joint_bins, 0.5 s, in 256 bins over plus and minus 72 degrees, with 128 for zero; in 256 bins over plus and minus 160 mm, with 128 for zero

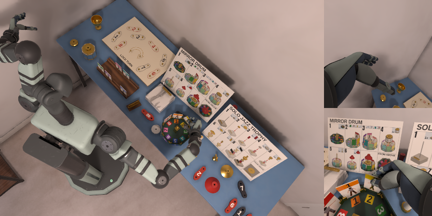R joints 142 115 41 90 45 -12 -64, 429 -506 141, 32 63 -71, 87 -49 -3, 0, tips 13 32 104, 21 42 105, 4 44 104, -9 36 47. L joints 158 -10 -91 137 -77 12 39, 388 428 488, 83 -31 -46, -38 -92 -8, 81, tips 13 10 103, 18 -89 104, 3 -89 105, -11 -90 102. Torso joints 763. Base. Camera -100 -440 1586, 34 7 -94, 44 -89 9

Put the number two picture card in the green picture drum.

128 127 125 129 125 133 127 1 129 129 128 127 127 128 128 128 128 128 128 128 128 128 128 128 128 128 128 255 128 128 128 128 128 128 128 128 128 128 128 128 128 128 128 128
